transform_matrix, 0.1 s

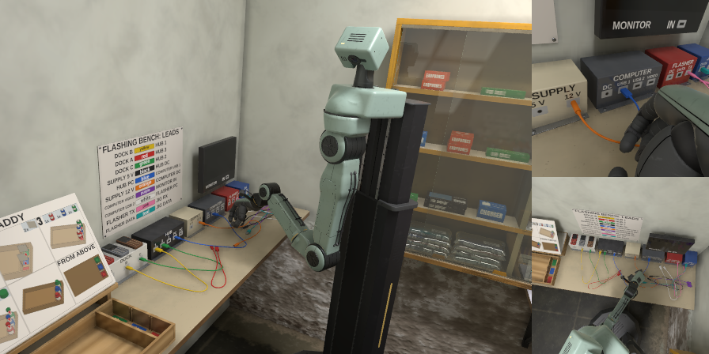R 234 -475 71, 45 -9 -89, -21 -98 0, 10, tips 23 36 129, 23 77 131, 8 53 90, -13 48 80. Base. Camera 895 952 817, -47 -82 -31, -88 47 7
matrix: 0.867 -0.206 0.453 0.234 -0.184 -0.978 -0.093 -0.475 0.463 -0.003 -0.887 0.071; gripper: 0.010; thumb: 0.023 0.036 0.129; index: 0.023 0.077 0.131; middle: 0.008 0.053 0.090; ring: -0.013 0.048 0.080
base: 0.000 0.000 0.000

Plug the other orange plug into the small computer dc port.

matrix: 0.892 0.002 0.452 0.218 0.001 -1.000 0.002 -0.453 0.452 -0.002 -0.892 0.069; thumb: 0.022 0.036 0.129; ring: -0.013 0.048 0.079
base: 0.000 0.000 0.001
